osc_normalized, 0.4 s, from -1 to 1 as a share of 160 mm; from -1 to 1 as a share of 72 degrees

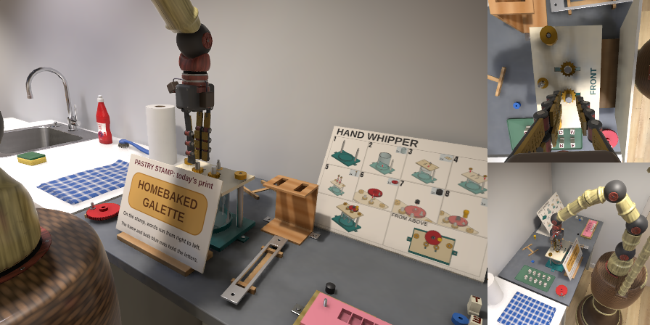R 513 22 199, 0 1 -100, -100 -1 0, 26. Base. Camera -62 -515 448, 78 53 -33, 57 -82 3

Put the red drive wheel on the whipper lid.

[-0.038, 0.422, 0.095, -0.001, 0.002, -0.089, 0.39, 0.000, 0.000, 0.000]
